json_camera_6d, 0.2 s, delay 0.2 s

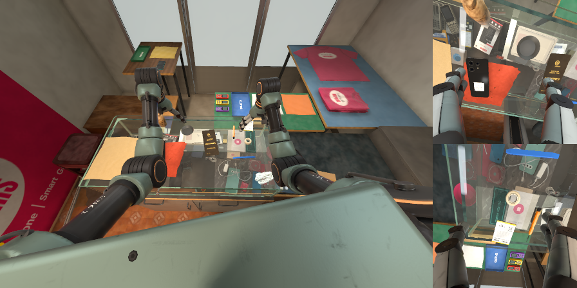R 196 -93 751, 0 52 85, -99 13 -8, 126, tips 0 -73 146, 12 71 147, -12 71 147. L -231 -102 695, 0 52 85, 98 -16 10, 126, tips 0 75 145, 12 -74 147, -12 -74 147. Base. Camera 1014, 0 -52 -85
{"right": {"position": [0.196, -0.093, 0.751], "rotation": [0.158, 0.842, -0.515, -0.987, 0.134, -0.084], "gripper": 0.126, "thumb": [0.000, -0.073, 0.146], "index": [0.012, 0.071, 0.147], "middle": [-0.012, 0.071, 0.147]}, "left": {"position": [-0.231, -0.102, 0.695], "rotation": [-0.187, -0.837, 0.514, 0.982, -0.159, 0.099], "gripper": 0.126, "thumb": [0.000, 0.075, 0.145], "index": [0.012, -0.074, 0.147], "middle": [-0.012, -0.074, 0.147]}, "base": [0.000, 0.000, 0.000]}

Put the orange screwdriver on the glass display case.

{"right": {"position": [0.117, -0.108, 0.787], "rotation": [-0.053, 0.849, -0.526, -0.999, -0.047, 0.025], "gripper": 0.094, "thumb": [0.000, -0.057, 0.146], "index": [0.012, 0.051, 0.147], "middle": [-0.012, 0.051, 0.147]}, "left": {"position": [-0.233, -0.102, 0.696], "rotation": [-0.187, -0.837, 0.515, 0.982, -0.159, 0.098], "gripper": 0.126, "thumb": [0.000, 0.075, 0.145], "index": [0.012, -0.074, 0.147], "middle": [-0.012, -0.074, 0.147]}, "base": [0.000, 0.000, 0.000]}
